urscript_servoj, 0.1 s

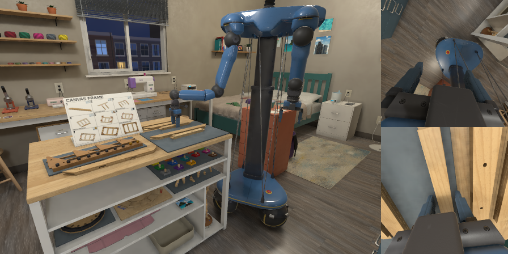R joints 54 9 85 0 -94 -25, 326 -550 23, 0 0 -100, -48 -88 0, 46. L joints -4 -32 138 0 -107 4, 235 206 115, 0 0 -100, 0 -100 0, 94. Torso joints 747. Base. Camera 1578 124 472, -87 -38 -31, -40 92 -1
servoj([0.9371, 0.1651, 1.4791, -0.0007, -1.6447, -0.4335]) # right
rq_move(131) # right
servoj([-0.0646, -0.5537, 2.4140, 0.0000, -1.8607, 0.0647]) # left
rq_move(0) # left
set_torso([0.747])
set_base([0.000, 0.000, 0.0000])

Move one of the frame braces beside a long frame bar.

rq_move(239) # right
